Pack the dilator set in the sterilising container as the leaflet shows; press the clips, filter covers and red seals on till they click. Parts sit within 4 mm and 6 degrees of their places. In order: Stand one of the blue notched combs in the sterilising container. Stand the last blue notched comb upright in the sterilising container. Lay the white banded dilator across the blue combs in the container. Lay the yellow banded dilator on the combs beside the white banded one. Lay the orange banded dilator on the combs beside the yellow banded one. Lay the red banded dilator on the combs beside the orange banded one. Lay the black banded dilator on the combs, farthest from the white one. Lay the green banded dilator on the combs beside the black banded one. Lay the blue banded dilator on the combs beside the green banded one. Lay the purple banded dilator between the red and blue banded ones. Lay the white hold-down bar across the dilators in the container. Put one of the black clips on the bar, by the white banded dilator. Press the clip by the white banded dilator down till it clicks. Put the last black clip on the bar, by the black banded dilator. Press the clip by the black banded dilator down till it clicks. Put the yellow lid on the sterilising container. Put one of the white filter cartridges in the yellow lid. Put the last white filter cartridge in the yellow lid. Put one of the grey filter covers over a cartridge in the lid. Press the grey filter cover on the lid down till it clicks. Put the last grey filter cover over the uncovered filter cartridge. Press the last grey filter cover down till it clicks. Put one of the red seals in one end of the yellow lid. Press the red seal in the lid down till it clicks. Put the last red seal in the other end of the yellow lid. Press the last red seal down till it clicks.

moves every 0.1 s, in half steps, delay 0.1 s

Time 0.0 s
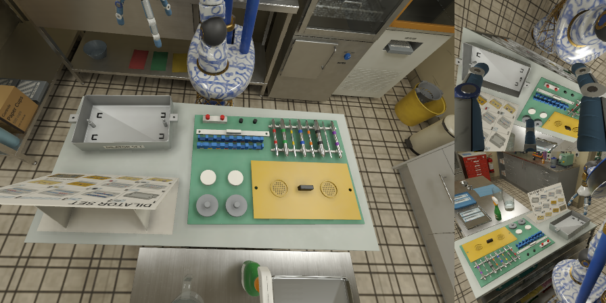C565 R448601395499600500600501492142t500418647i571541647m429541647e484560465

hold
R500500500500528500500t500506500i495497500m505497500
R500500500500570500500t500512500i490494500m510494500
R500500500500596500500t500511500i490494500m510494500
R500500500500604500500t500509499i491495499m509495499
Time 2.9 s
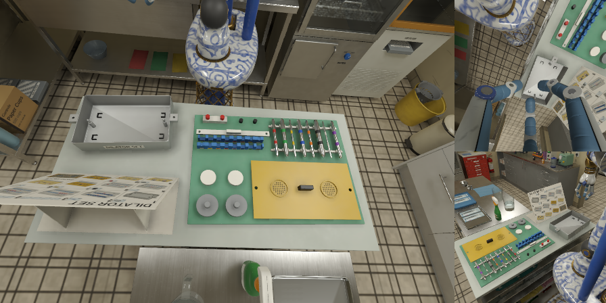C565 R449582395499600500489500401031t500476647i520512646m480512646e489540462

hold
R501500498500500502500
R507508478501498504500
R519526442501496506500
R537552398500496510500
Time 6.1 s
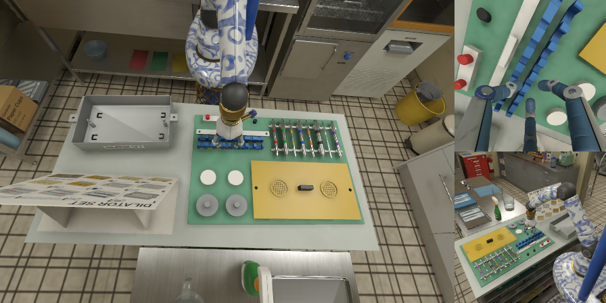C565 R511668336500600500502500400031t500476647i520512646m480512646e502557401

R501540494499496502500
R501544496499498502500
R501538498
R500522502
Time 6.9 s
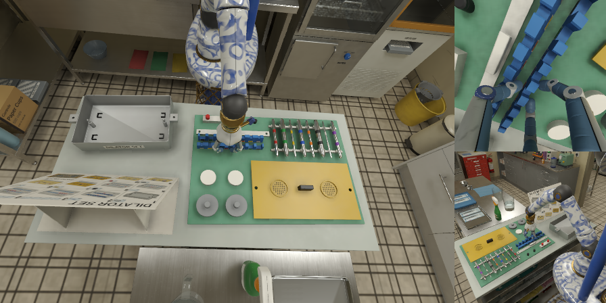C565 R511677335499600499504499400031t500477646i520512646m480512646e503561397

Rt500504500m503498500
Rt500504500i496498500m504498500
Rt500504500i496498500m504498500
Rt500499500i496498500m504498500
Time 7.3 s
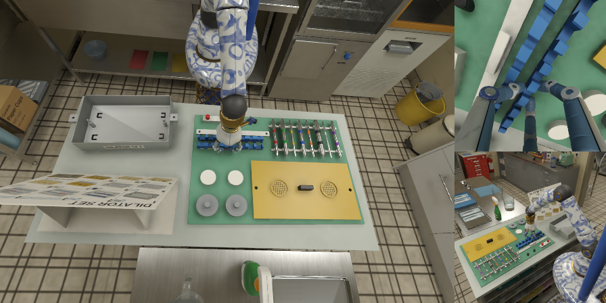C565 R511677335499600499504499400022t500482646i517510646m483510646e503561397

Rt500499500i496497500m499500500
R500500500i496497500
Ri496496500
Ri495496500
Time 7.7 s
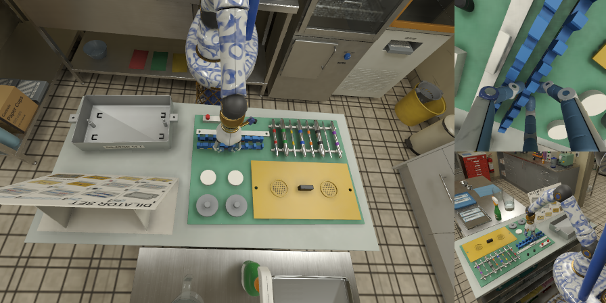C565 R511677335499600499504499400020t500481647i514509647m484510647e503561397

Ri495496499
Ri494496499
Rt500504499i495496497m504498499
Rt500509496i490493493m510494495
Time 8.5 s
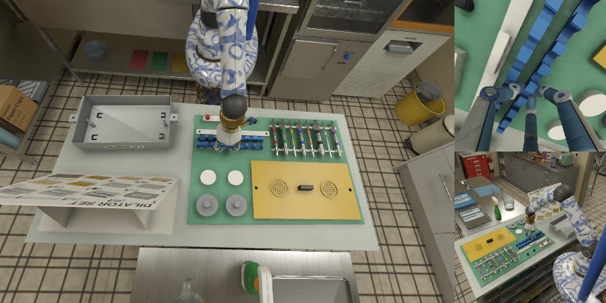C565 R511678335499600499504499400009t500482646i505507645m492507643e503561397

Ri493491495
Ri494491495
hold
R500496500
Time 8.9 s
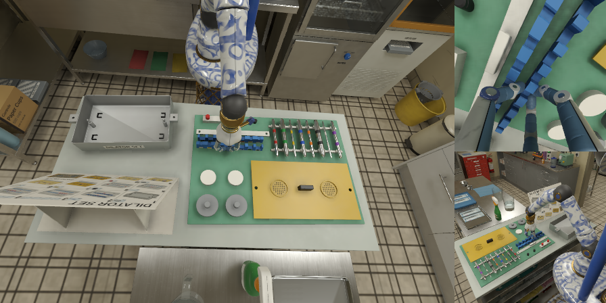C565 R511678335499600499504499400009t500482647i505507645m491507644e503561397

R500478500
R496454501500502500500
R487438505500512500500
R475432508500522500500t500511495i494489494m503495497
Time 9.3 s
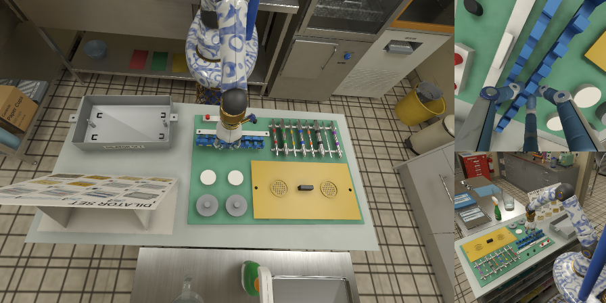C565 R511671335499600499502499400009t500482647i505507645m491507644e503559399

R467446508500530500500t500512494i492488493m505494496
R465466509500534498500t500514493i491487492m506493496
R465478509500536498500i490487492m506493496
R463482509498536500500
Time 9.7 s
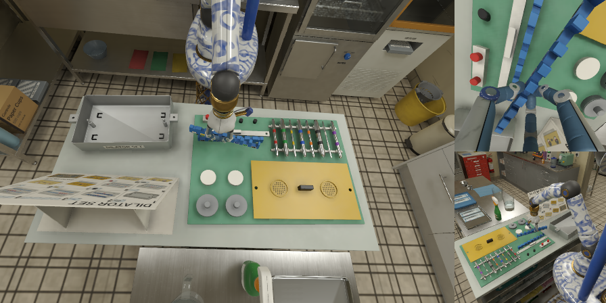C565 R504660337500600498478498402009t500482647i505507645m491506643e501554406

R461486510498536500500
R464490511500536500500
R463492509500538500500
R464494511500538500500i491486491
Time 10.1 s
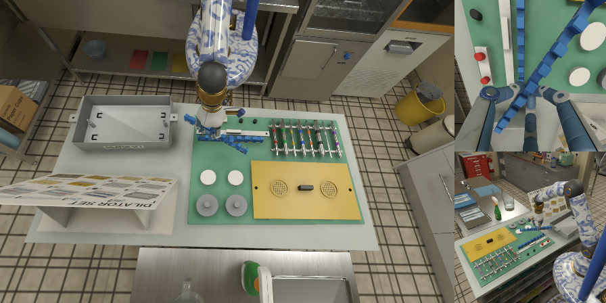C565 R495658339499600497452497412009t500482647i505507645m491506643e499551410

R462496511500536498500
R461498510498536499500
R461498510498536500500
R462498511500536500500
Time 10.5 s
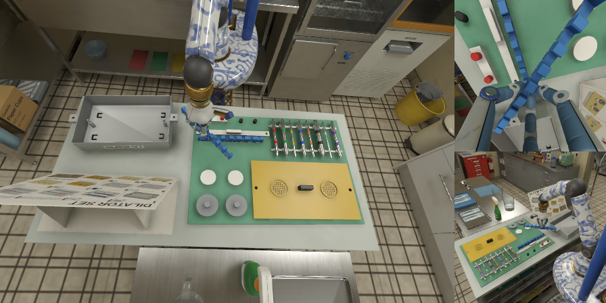C565 R487657342499600496429497430009t500481647i505506645m491506643e497550412

R462498511500536498500i492486492m505493496
R461498510498536499500
R461498510498536499500
R464500511500536498500
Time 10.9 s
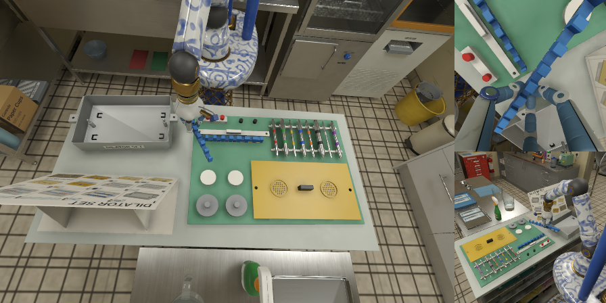C565 R478657344499600495412497453009t500481647i505506645m491506643e496550413

R461500510500536498500
R461500510498536499500
R461500510498536499500
R463498507500536498500t500515493i493485492m504493497
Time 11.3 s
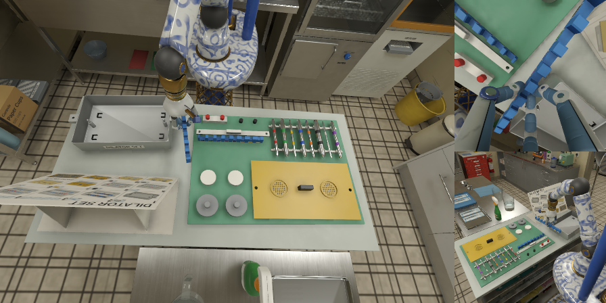C565 R469657346500600494402498479009t500481647i505506645m491506643e494549413

R461498508500536498500
R461500508500536498500
R461500508500536498500
R464498505498534499500
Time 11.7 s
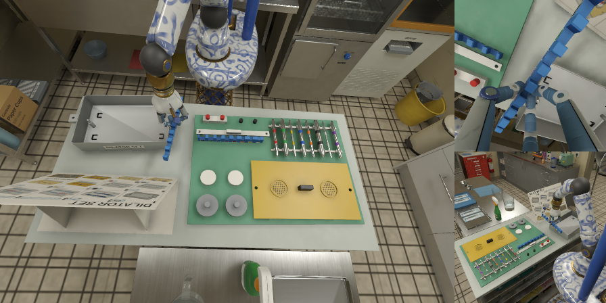C565 R461657348500600494400500508008t500481647i505506645m491506643e492550413

R478498503498520500500
R492498502500506500500
R500500500
Rt500516492i494485492m503494497
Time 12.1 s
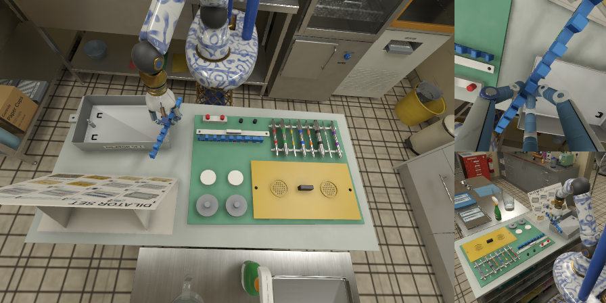C565 R457657349499600493402501520009t500481647i505506645m491506644e491550412

R498498500500502500500
R483498504500516498500
R468500504500530498500
R460500504500536498500
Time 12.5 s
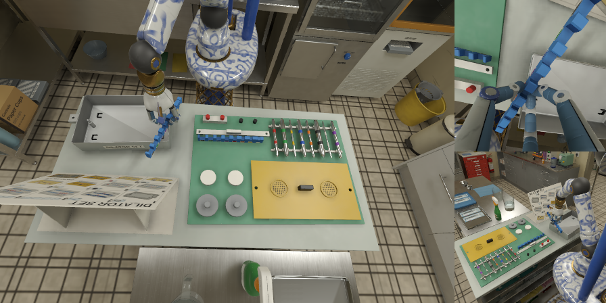C565 R454657349500600493404502529009t500481647i505506645m491506643e491550412

R460500504499536496500
R462498503497536497500
R460498504498536499500
R461500501500536498500m502494498
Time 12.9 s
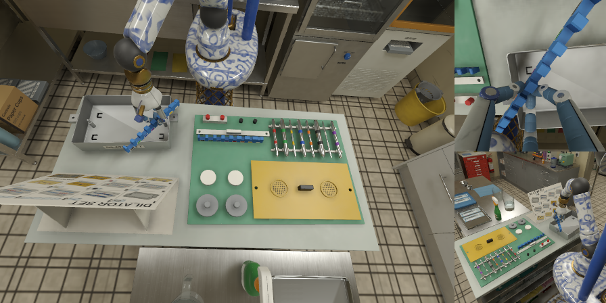C565 R445657350500600491416504554009t500481647i505506645m491506643e489552410

R460500497499536496500
R460498495497536497500
R462498495497536497500
R462500495500536498500
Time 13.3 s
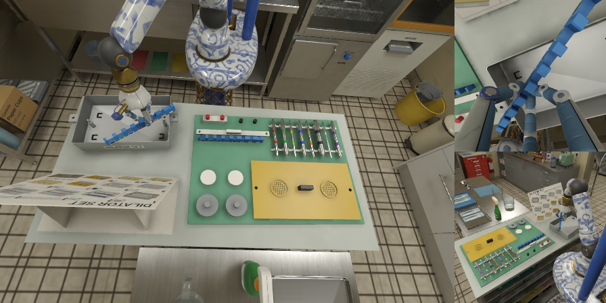C565 R436657349500600490435507575009t500481647i505506645m491506644e486554406

R461502493500536498500
R461506491499536496500
R463510491499536496500
R465516492497536497500
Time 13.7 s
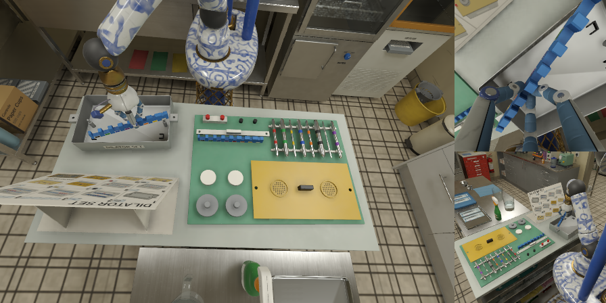C565 R427658348500600490459509591009t500481647i505506645m491506644e483558402

R467524492497536497500
R469542493499532496500i494485493m501493498
R474558494500528498500
R485558498498518499500
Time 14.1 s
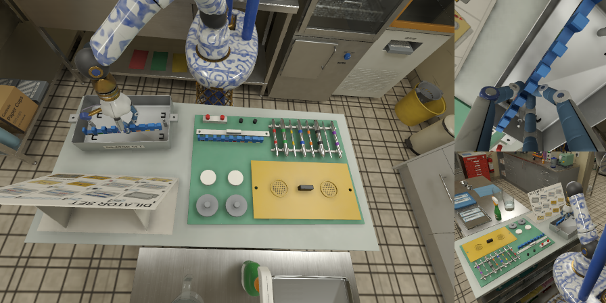C565 R421666346500599489484511598009t500481647i505506645m491506644e479564396

R494544499
R498524500
hold
hold
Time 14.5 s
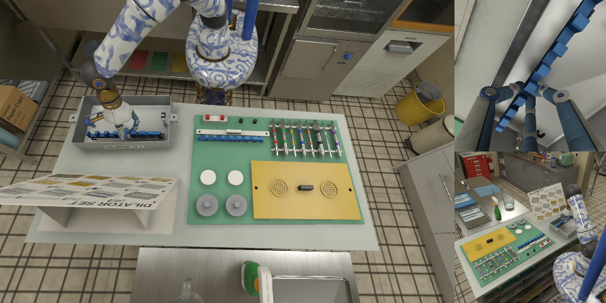C565 R419674345500599488489512599009t500481647i505506645m491506644e476569392

hold
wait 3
R500500502502500500500
R501504506504500499500
R501506506505500497500
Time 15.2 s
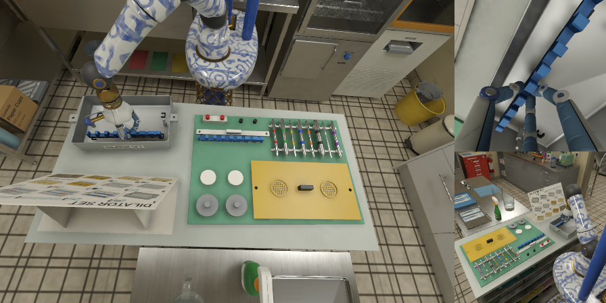C565 R419674346500599489489511599009t500481647i505506645m491506644e476569392

R501506506505500497500
R501504504
R502504501
R502506500
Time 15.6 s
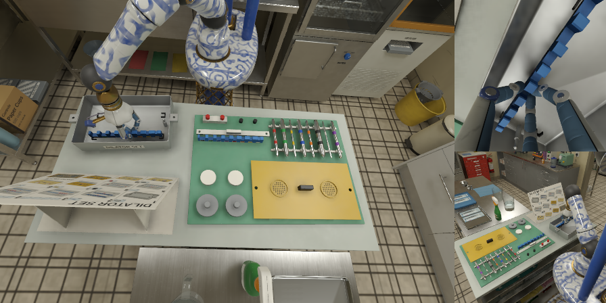C565 R419676347502600492489508599009t500481647i505506645m491506644e475570391

R500508500
R498508500
R500508500
R500508500
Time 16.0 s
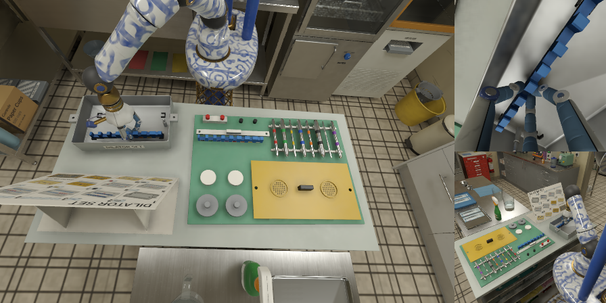C565 R419677347502600492489508599009t500481647i505506645m491506644e475571390

R500506500
R500498500
hold
hold
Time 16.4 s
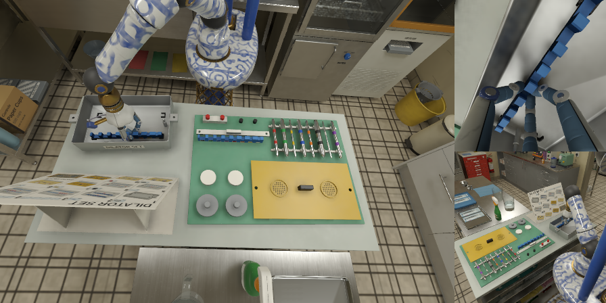C565 R419678347502600492489508599009t500481647i505506645m491505644e475571390

hold
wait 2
Rt500511495i496494496m501496499
Rt500502500i499499500m500499500
Rt500499500i501500500m499500500
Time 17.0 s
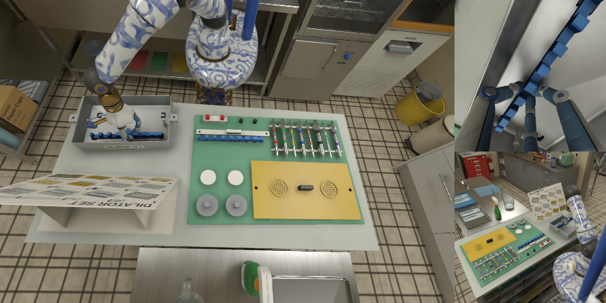C565 R419678347502600492489508599009t500481647i505506645m491506644e475571390

Rt500498500i502500500m498500500
Ri502500500m498501500
Rt500498499i503501500m497501500
Rt500495499i510504500m493504501
Ri513505501m493504502
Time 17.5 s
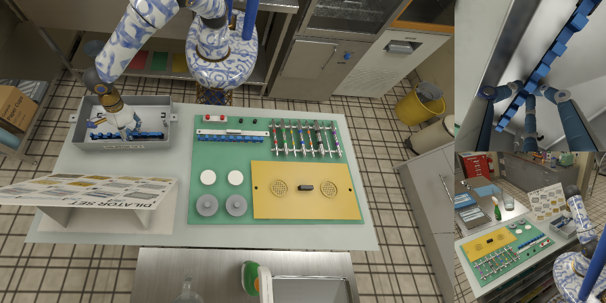C565 R419678347502600492489508599014t500478647i507507646m489507644e475571390

Rt500498500m494503502
R500500500t500501500m496502501
Ri502500500m497501501
hold
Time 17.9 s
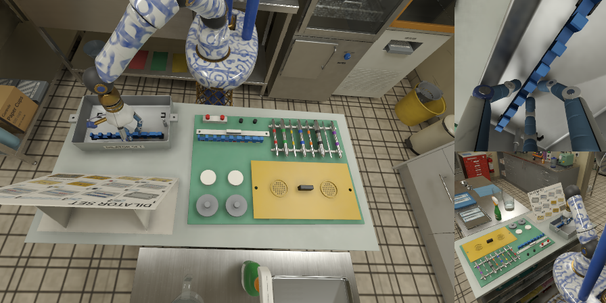C565 R419678347502600492489508599030t500474646i519512647m482511646e475571390

hold
R500478500
R502454501500498500500
R516438500500490500500t500501500
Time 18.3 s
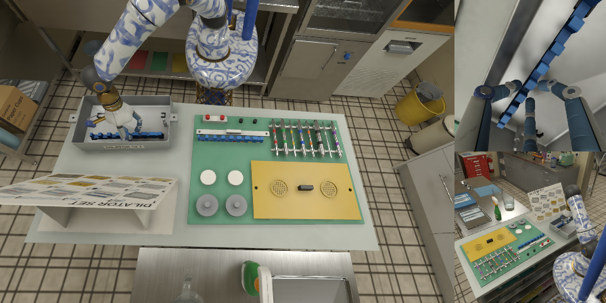C565 R419675347502600492489508599031t500475646i520512646m480511646e475570391

R533432498500482500500t500502500
R541450498500474502500t500503499i496497498m504498498
R541470500501466504500t500501500i500500501m500501500
R541484498501464504500i501500500m499501500
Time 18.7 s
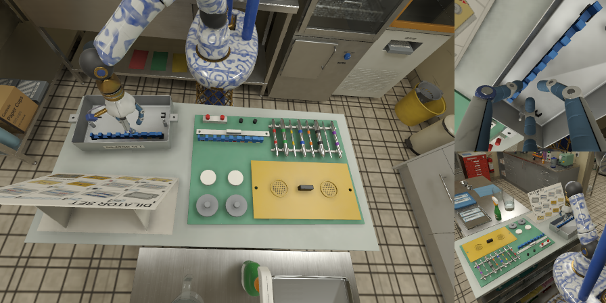C565 R427663347502600492473508596027t500478646i518510646m482510646e480563397

R538490497500464502500i502501501
R537492499500464502500
R537494499500464502500
R539496499500464502500
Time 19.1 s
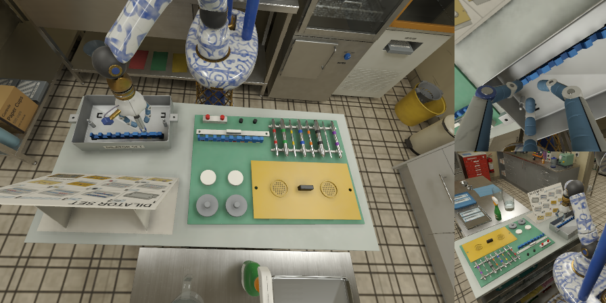C565 R435660346501600493447507584029t500477646i520511647m480512646e484559401

R539496499500464502500
R539496501500464502500
R539498499500464502500
R537500499501464504500
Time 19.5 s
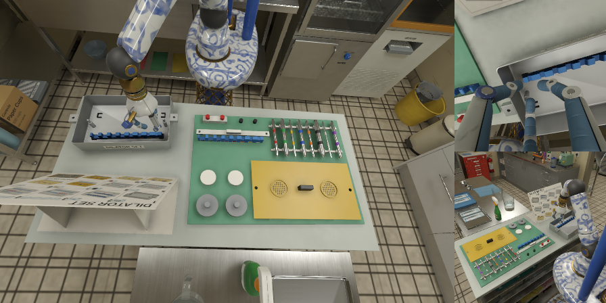C565 R444660346501600493425505566030t500477646i520511647m480512646e487556404

R539500499500464502500
R539500499500462502500
R537498499500464502500
R539498499500464502500
